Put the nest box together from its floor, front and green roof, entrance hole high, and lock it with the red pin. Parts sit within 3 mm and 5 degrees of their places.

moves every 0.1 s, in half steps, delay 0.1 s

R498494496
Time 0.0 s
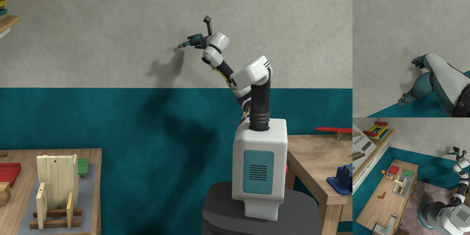C521 R515591725415534541539488591096t515488623i521606624m504606625r487607622l472604602e590645692

Rt500499499i500502499
Rt500492497i500509496m500505498r500503499
Rt499485492i500517490m500514492r500509495l499505497
Rt501480487i500522485m500516489r500515490l499511492
Rt501484487m500514488r500516488l498517485
Rt500491492i500509491m500509492l499513488
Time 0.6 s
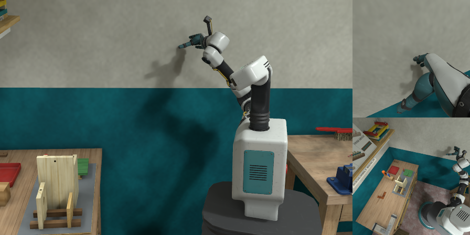C521 R516591725415534541539488591096t516469612i521626612m504623614r487621612l471616594e590645692

Ri500504495m500508494r500508493
Rt500498498r500506495l499504495
Rl499503496
R498488496e496498500
R500474496e504482498
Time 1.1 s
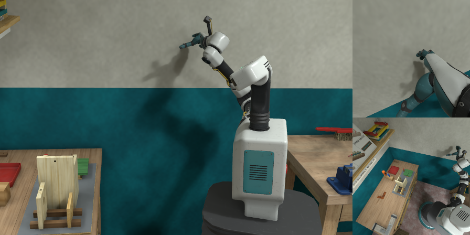C521 R515591725415534541539488591096t515463607i521630607m504631608r487631604l470623586e590645692

R502454495e514458497
R502440495e534428492
R500432496e549406487
R498436496500500500500e540412487
R496442496e523432493
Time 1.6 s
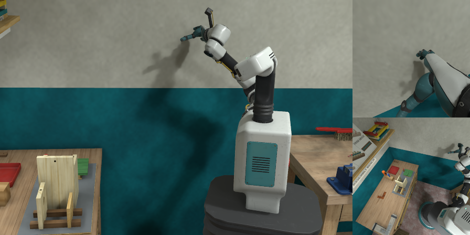C521 R516578725415533541540488591096t516463607i521630607m504631608r487631604l470623585e600626689

R492450497e508448498
R493458499e493466504
R493472499e476496510
Re476512510
hold
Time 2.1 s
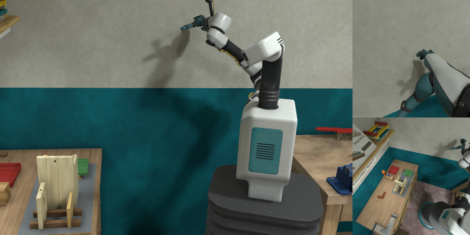C521 R516570725415533541539488591096t516463607i521630607m504631608r487631604l469624585e599618690

hold
R498494496
hold
hold
B499499505
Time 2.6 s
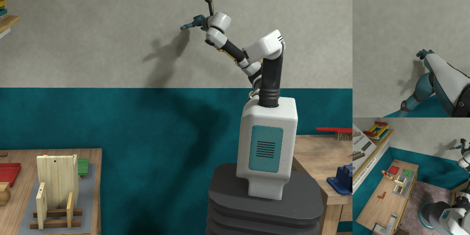C521 R516570725415533541539488591096t516463607i521630607m504631608r487631604l469624585e600618690

B499496514
B498493524
B496489535
B495486545
B495484553
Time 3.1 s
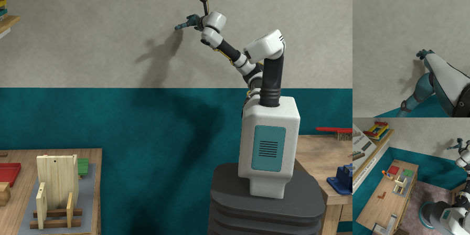C521 R501570722411533532530488595096t516463607i521630607m504631608r487631604l469624585e589618695

B495482560
B494480568
B493479573
B493477577
B493476579
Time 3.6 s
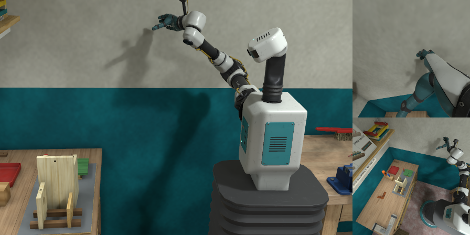C521 R472570710406533511507488599096t516463607i521630607m504631608r487631604l469624585e560618705

B493476580
B493477580
B494477577
B494478574
B494479569
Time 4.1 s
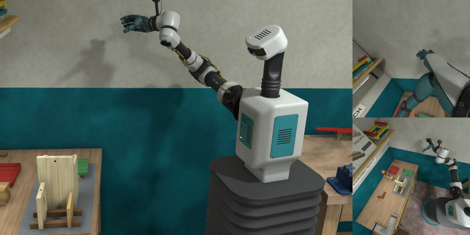C521 R440570686407533483478488597096t516463607i521630607m504631608r487631604l469624585e525618706

B494482563
B495484556
B495486547
B496489538
B497492528
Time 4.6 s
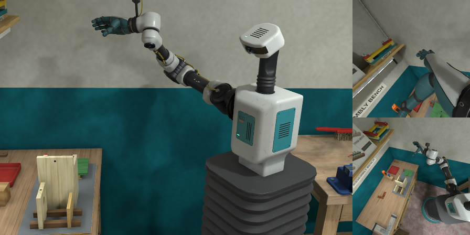C521 R421570662413533464458488590096t516463607i521630607m504631608r487631604l469624585e503617701

B499495517
B499498507
hold
hold
hold
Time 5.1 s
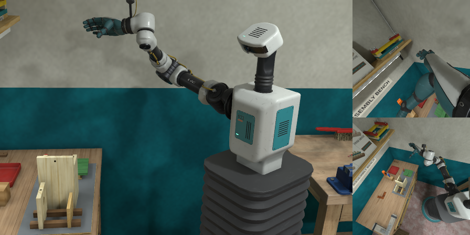C521 R418570657415533460454488588096t516463607i521630607m504631608r487631604l469624585e499617700

hold
hold
hold
hold
hold
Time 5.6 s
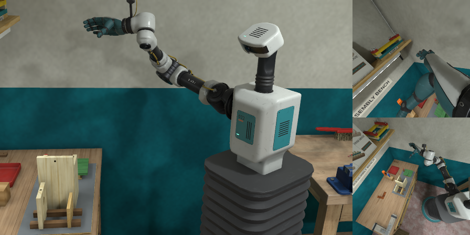C521 R418570657415533460454488588096t516463607i521630607m504631608r487631604l469624585e499618700

E498500
E481502
E452506
E419510
E395513
E389514
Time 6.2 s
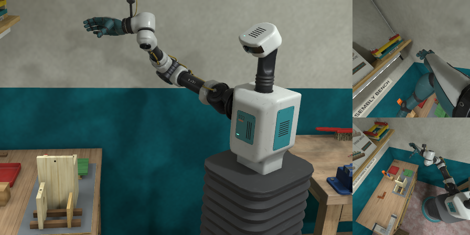C521 R418570657415533460454488588096t516463607i521630607m504631608r487631604l469624585e499618700

E404512
E435508
hold
hold
hold
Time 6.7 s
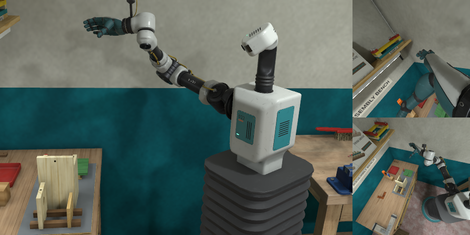C521 R418570657415533460454488588096t516463607i521630607m504631608r487631604l469624585e499618700

hold
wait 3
R499498496
R493504495504498497500
R482516493507496493500
R469530490510492490500
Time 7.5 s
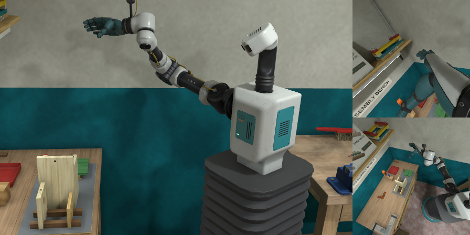C521 R417572657416536460453488587096t516463607i521630607m504631608r487631604l469624585e498619699

R461546488513488485500
R452560483517486482500
R443576479520482478500
R438592474523478475500e466556464
R438604468527474474500e465566456
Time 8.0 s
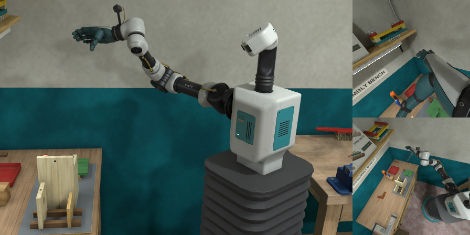C521 R405590653429555456439484577096t516463607i521630607m504631608r487631604l469624585e491631692

R439616461529472474500
R440630455529468474500
R444640446531464473500
R454646444531462473500
R462652436529458474500
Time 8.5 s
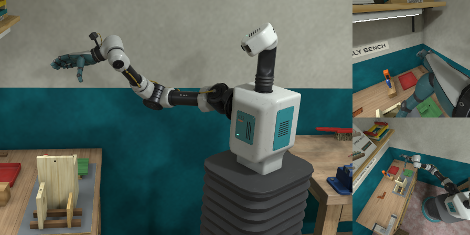C521 R392624642457579457416484552096t516463607i521630607m504631608r487631604l469624585e483649678

R472652432528456476500
R483650428526456478500
R494642430525456483500
R502632430522458485500
R507618435518462486500
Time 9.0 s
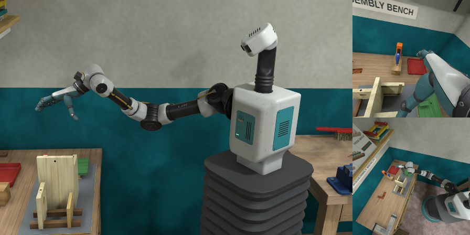C521 R389658628485592464402492519096t516463607i521630607m504631608r487631604l469624585e482665662

R512602440516466489500
R514584450513470491500
R514566460509476494500
R512546471505484497500
R509524482504490497500
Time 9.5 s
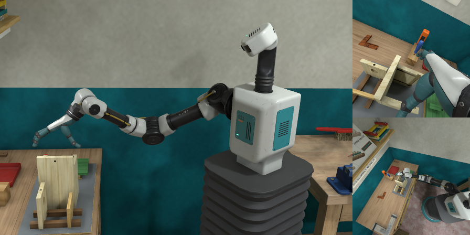C521 R392682615502596473400499492096t516463607i521630607m504631608r487631604l469624585e484673653

hold
R504496497
hold
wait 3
R506492501
hold
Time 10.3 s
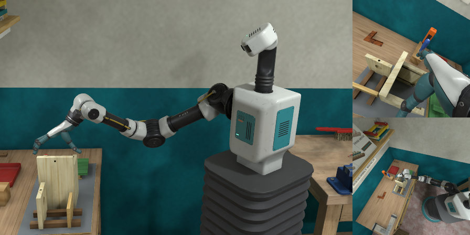C521 R393683614503597474401500490096t516463607i521630607m504631608r487631604l469624585e484673652

hold
R504494499
hold
hold
R501510504
R500526508
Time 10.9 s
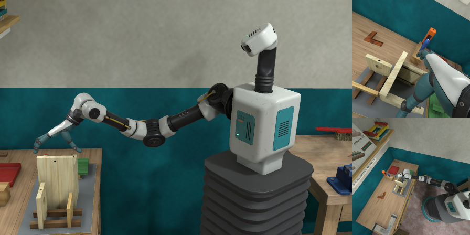C521 R393683614503597474401500490096t516463607i521630607m504631608r487631604l469624585e484673652

R500536508502502502500
R499536506
R502538500
R504538497
R503526495
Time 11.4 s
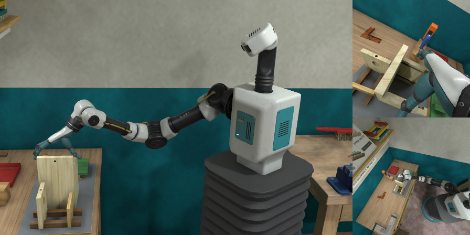C521 R392692615502597475400500491096t516463607i521630607m504631608r487631604l469624585e487677653

hold
hold
Rt500504504i500494505m500493505r500494505l502494506
Rt500513509i500488510m500487510r500488510l503490511
Rt499512509i500488510m500488510r500488510l502495506
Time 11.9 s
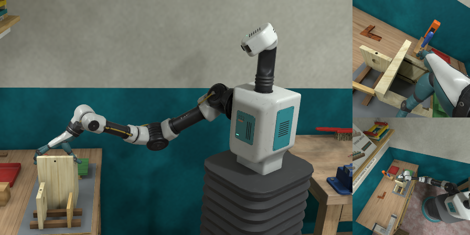C521 R392695615502597475400500491096t516466609i521626610m504627611r487627607l471620590e487677653

Rt500506505i500501499m500502498r500496504
Rt500500499i500502497m500505495
Rt499500498i500501498m500503496r500500499
Rt499503501i500497502m500498502r500497501l500499501
R504498499m500497502r500498501
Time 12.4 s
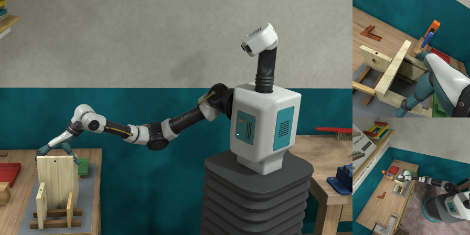C521 R392695615502597475400500491096t516468610i521622613m504624613r487620613l472616593e487677653

Rr500499500
Rt500504503r500499500
Ri500498501
R502496502500504500500t499503502m500499501r500499500
R501494504498512500500i500497502
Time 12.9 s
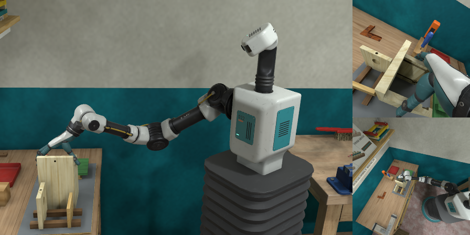C521 R392695615502597475400500491096t516472613i521620615m504621615r487620613l472616593e487677653

R502494508498522500500t498503502i500496502m500498502
R500494510500532500500t499502501
R498496513500538500500t501503501
R498496513500540500500i499497502m500498501
R500496512500540500500t501503502i499496502r499497502l499499501
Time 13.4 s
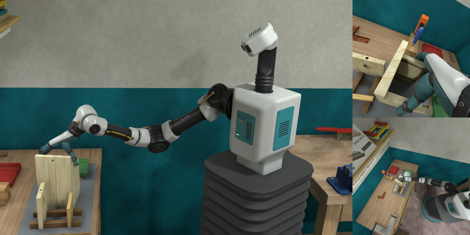C521 R391694617495597475401500516096t516474615i522620615m504621616r488622612l472616594e488679650

R500496512500540500500t500503502m500497501r499496502
R500496512500540500500r500495502
R500498510500540500500
R501498506500540500500t501503502i499496502r500496502l500498501
R502498502500540500500
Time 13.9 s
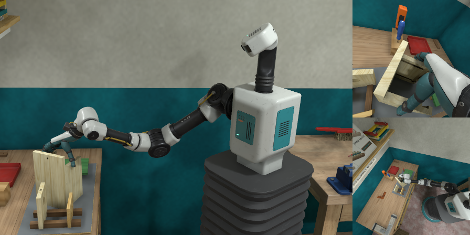C521 R390694620487597478413499550096t515473615i522619616m504620617r488621612l472615594e488681643

R502498498500540500500
R502498498500540500500t501503501r499495503
R500498500500540500500l500501500
R502498500500540500500
R502498500500540500500i498496502r499493503l500500501
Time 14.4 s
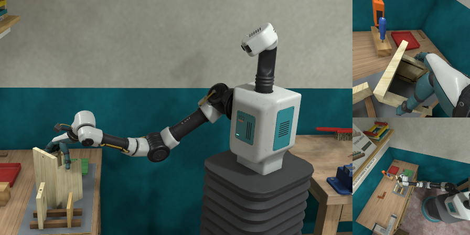C521 R389694620480597484434499575096t516473615i522619616m504620617r488621613l472616594e487680632

R502498500500540500500
R502498500500540500500t500502501l500498502
R502498500500540500500
R502498500498540500500
R502498502498540500500
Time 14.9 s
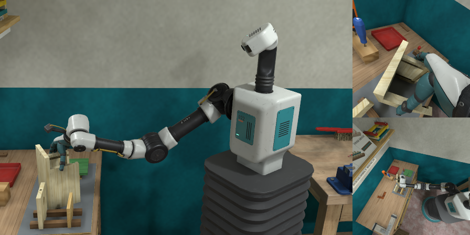C521 R389694621476597491462499592096t516473615i521619616m504620617r487620613l472614595e484675622

R502498502500540500500
R502498500500538500500
R502498500498530500500
R502498500498520500500
hold
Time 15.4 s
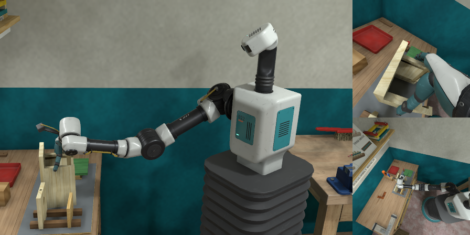C521 R388694621474597497484499599096t515473615i521619616m504620617r487620613l472614595e481668616

hold
hold
R502496502t499501501i500498501m500499501r500497502
R502494502t499500500i501500500m501500500r500501500l501500500
Rt499498498i500502498m500502498r500502498l500502498
R504492501t498496497i500504496m500504496r500503497l500503497
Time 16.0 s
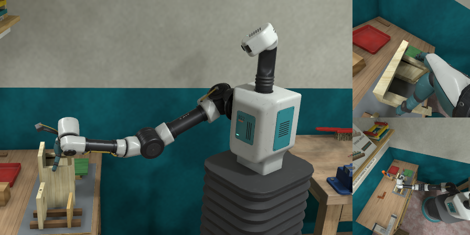C521 R389694621475597497485499599096t517473615i521620615m504620617r487621613l473614595e481667616

R515476503t499491491i500510491m500509492r501505495l497510490
R525458503i500509493m500508493r500508493l498509491
R531446504t500496495r500507494l498505494
R529448504m500502499r500504497l499504495
R521464504l499503497
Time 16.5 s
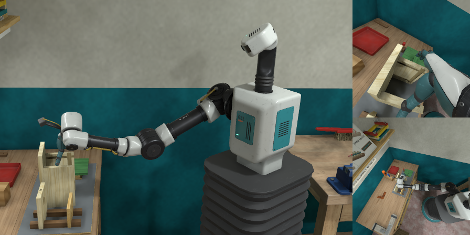C521 R393687622474597497486500599096t515463606i521630607m504630608r487630605l470623586e482670617

hold
hold
hold
hold
hold
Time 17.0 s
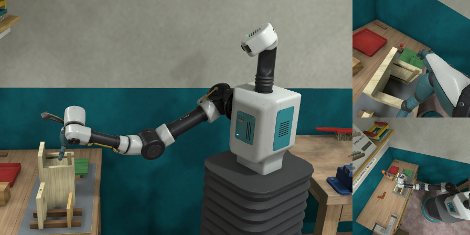C521 R394684622474597497486500599096t515463606i521630607m504630608r487631604l470624584e482670618

Rt500502503i500497503m500499501r500498501
Rt503509509i501489510m501493506r499480508l500495506
Rt500516513i502486512m502489510r500434503l503463521
Rt500518513i502481513m502481514r502420476l507427507
Rt499515508i502488507m501487509r503440453l508426471
Rt499509504i501490504m501488506l506457458
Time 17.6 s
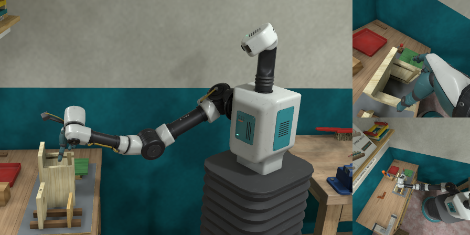C521 R394684622474597497486500599096t516484621i523610623m506612623r489545584l477549591e482670618

Rl502490469
R504496499l501499492
R505496497t500511502i500496500m500493501r501500498l501501495
R509494482504488501500t500512502i500491500m500487501
R513492463511472504500t500513501m500488500r500500499
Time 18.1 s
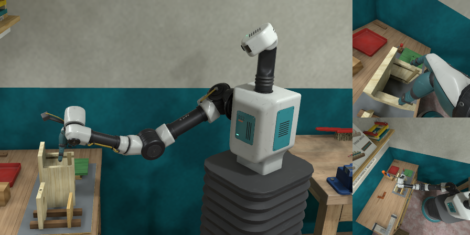C521 R394684621474597497483499599087t515496625i523596627m506600626r490540566l479539560e482670617

R521490441517452505500t500510500i500495499m500489500
R525490423520436508500t500509500i500493499m500489500
R528496417522428508500t500510500i500491500m500488500
R530504418522428508500t500510500i500491500m500488500
R529518423524428507500t500509500i500489500m500495500
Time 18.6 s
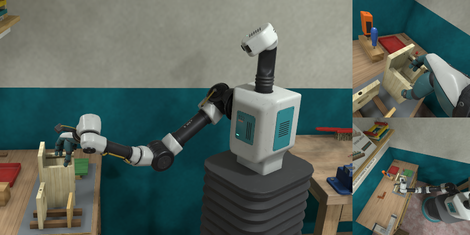C521 R400684602470595499434480572052t515514625i523582626m506579626r490540566l479539559e493683613

R528534427524428507500t500502500i500496500m500495500
R527552433524426505500t500502500i500495500
R528566439521426504500t500500499i500498499m500499499
R528580445521428504500t500505499i500496499m500498499r500500499l500500499
R526586450521430504500t500500499i500499500m500499500r500500501l500499500
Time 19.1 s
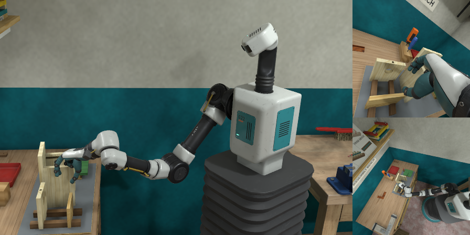C521 R406697588467594498408468522044t515517624i523575625m506576625r490540566l479539559e508696616

R522576459517442505500t500504500i500498500m500498500r500500499
R516556470511456504500t500500501i500501500m500500501r500500501l500500501
R509532484505476503500
Rt500499500
hold
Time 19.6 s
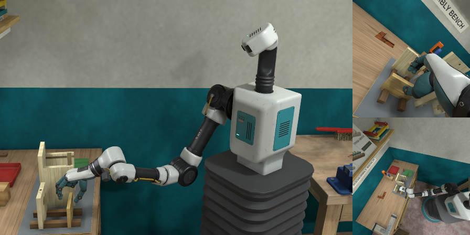C521 R409710582465594496407465488042t515518624i523576625m506575626r490540566l479539560e515701621

R504496499500500500500
R504496499
hold
R502504500t500505500i500496500m500494499
R502520500
R502536502t500512500i500489500m500487500
R504542501t500511500i500489500
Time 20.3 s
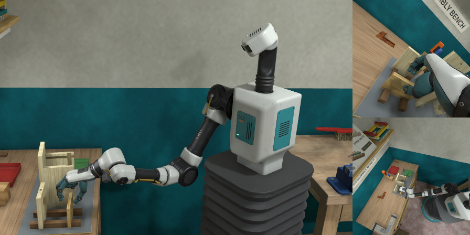C521 R409713581466594496407465488033t515523624i523572625m506570625r490540566l479539560e516701622

R504532501t500504500i500493500m500495500
R504516499t500503500i500496500m500498500
Rt500502499i500499500m500497499r500500499l500500499
Rt501509498i500496499m500494498r500500497l500500498
Rt500504500i500495500m500495500r500500499l501500500
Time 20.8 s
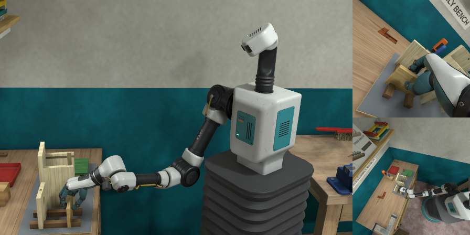C521 R409719582465594496407465488014t515532624i523562625m506560625r490540566l478539559e517702622

Rt500497500m500501500r500500501
Rt500501500i500501500m500499500l500500501
Rt501510497i499498499m499496498r500500499l500500499
Rt502519494i499495497m499492496r500500497l500500497
Rt502519493i499492497m499491496
